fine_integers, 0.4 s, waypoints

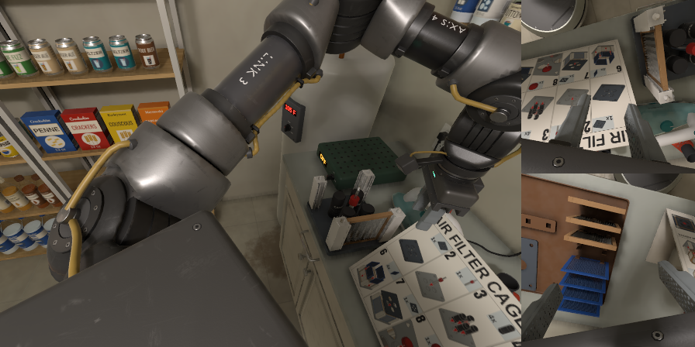R 342 -391 1238, 0 0 -100, 0 100 0, 110. L 538 117 1192, 0 1 -100, 80 60 1, 40. Base. Head 54 43. Camera 98 66 1587, 43 59 -68, 81 -59 0
34242,-39089,123843,-9,-31403,-3,11000,53751,11750,119164,14100,28050,108,4022,0,0,0,9438,7545

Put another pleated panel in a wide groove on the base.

34295,-39012,123855,-9,-31408,1,11000,52601,9328,119253,15440,27436,106,4022,0,0,4,9417,7546
